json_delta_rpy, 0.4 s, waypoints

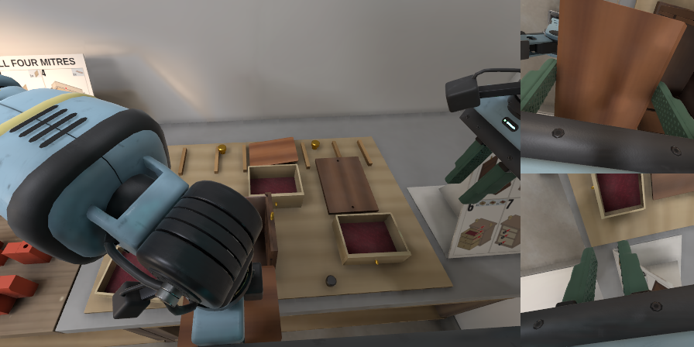R 369 -296 256, -1 0 -100, 100 1 -1, 24. L 265 35 138, 0 0 -100, 100 1 0, 99. Base. Head -3 50. Camera 186 -4 519, 64 -3 -77, -5 -100 0

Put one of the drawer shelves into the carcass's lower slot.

{"right": {"position": {"x": -0.4, "y": -0.3, "z": 0.2}}, "left": {"position": {"x": 6.6, "y": 3.2, "z": -49.0}, "rotation": {"roll": -0.1, "pitch": -0.3, "yaw": 0.2}, "grip": 0.86}, "base": {"forward": 0.0, "left": 0.2, "turn_left": 0.0}, "head": {"pan": -0.1, "tilt": 0.0}}
